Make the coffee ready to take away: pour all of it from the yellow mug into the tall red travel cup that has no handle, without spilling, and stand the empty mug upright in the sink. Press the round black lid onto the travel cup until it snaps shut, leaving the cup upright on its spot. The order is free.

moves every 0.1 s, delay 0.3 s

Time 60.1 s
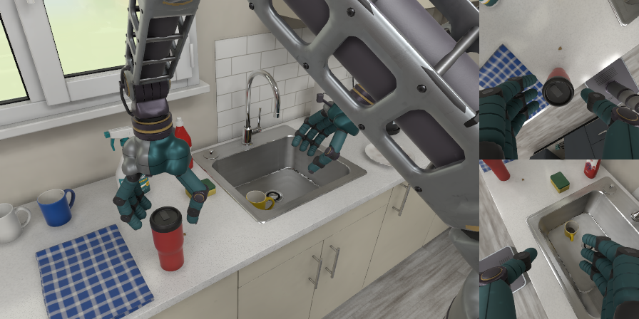C532 R561651495444582495494501600107t500432732i537566735m500567735r463566734e685515446 L454643411500600501599500489105t500568732i537435734m500434734r463435735e499487334

L510455488e510481482
L518457481e512478477
L523465475
L523474475
L519482478
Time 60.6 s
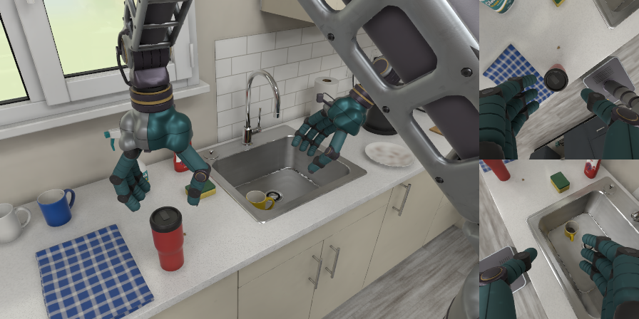C532 R561651495443582495494502600107t500432732i537566735m500567735r463566734e685515446 L457625408499600501599501489105t500568732i537435734m500435734r463435735e504478326

L514489484
L509493490
R500498499 L504496495
hold
hold
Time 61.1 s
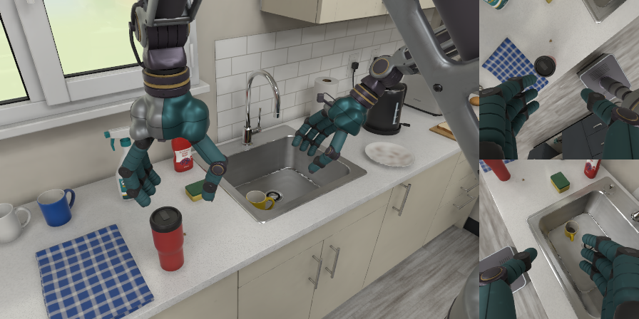C532 R561651495443582495494502600107t500432732i537566735m500567735r463566734e685515447 L467615398499600502599501489105t500568732i537435734m500435734r463435735e512467313

hold
hold
hold
hold
hold
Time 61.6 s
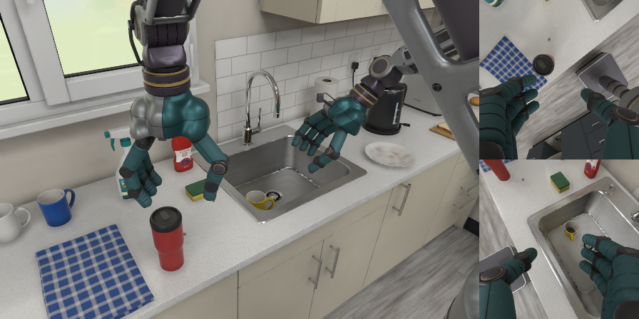C532 R561650495444582495494501600107t500432732i537566735m500567735r463566734e685514446 L467614398500600501599500489105t500568732i537435734m500435734r463435735e512467313

hold
hold
hold
hold
hold
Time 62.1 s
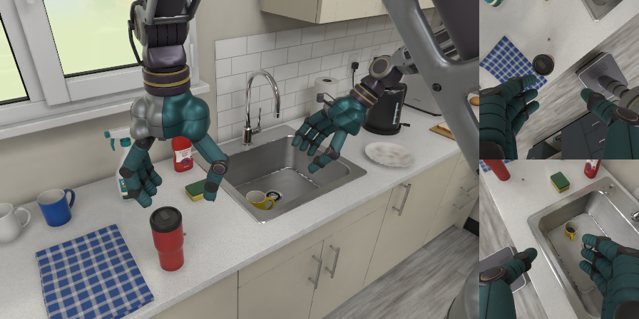C532 R561650495444582495494501600107t500432732i537566735m500567735r463566734e685514446 L467614398500600501599500489105t500568732i537435734m500435734r463435735e512467313

hold
hold
hold
hold
hold
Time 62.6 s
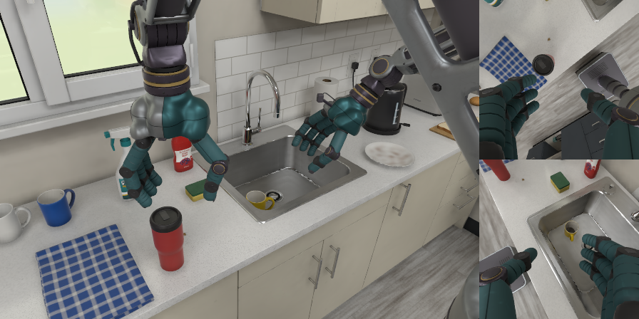C532 R561650495444582495494501600107t500432732i537566735m500567735r463566734e685514446 L467614398500600501599500489105t500568732i537435734m500435734r463435735e512467313

hold
hold
hold
hold
hold
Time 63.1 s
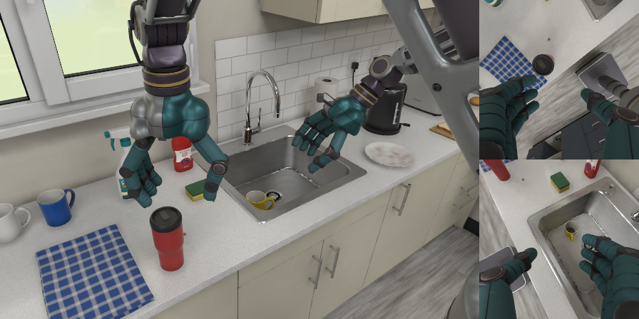C532 R561650495444582495494501600107t500432732i537566735m500567735r463566734e685514446 L467614398500600501599500489105t500568732i537435734m500435734r463435735e512467313

done
